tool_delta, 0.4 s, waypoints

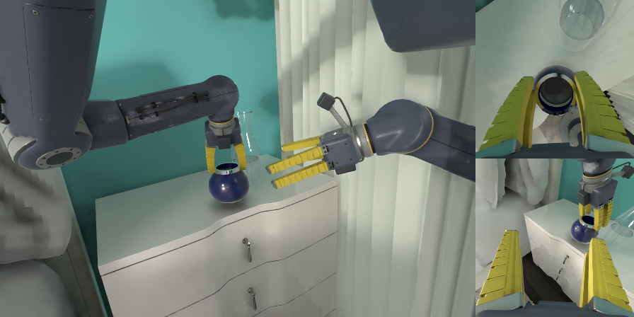R 66 182 523, -89 31 34, 36 0 93, 110. L -57 245 740, -4 89 45, 100 0 7, 70. Camera 359, -3 29 96, 99 10 0

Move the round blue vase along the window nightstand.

R500500500500500500499 L509355502511500480491
